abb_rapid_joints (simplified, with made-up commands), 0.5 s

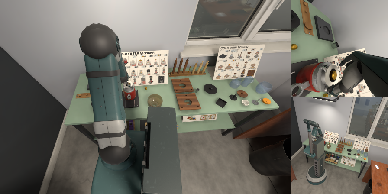R joints 82 30 125 -17 -35, 128 -514 177, -32 -23 -92, 58 -81 0, 49, tips 15 3 125, 15 91 125, 7 43 74. Torso joints 719. Base. Head -86 54. Camera -55 99 861, 4 -58 -81, -100 -7 0
MoveAbsJ [81.6,29.6,125.0,-17.3,-35.0], v10, fine, tool0;
g_MoveTo 49.4;
Set_thumb [14.9,2.8,124.7];
Set_index [15.0,91.2,125.4];
Set_middle [6.6,43.3,73.6];
Set_torso [719.2];
Set_base [0.0,0.0,0.0];
Set_head [-85.9,54.3];

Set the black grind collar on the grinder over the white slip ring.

MoveAbsJ [73.9,25.5,127.4,-13.8,-24.8], v200, fine, tool0;
g_MoveTo 49.5;
Set_thumb [14.9,3.8,124.7];
Set_index [15.0,88.7,125.4];
Set_middle [6.6,43.3,73.7];
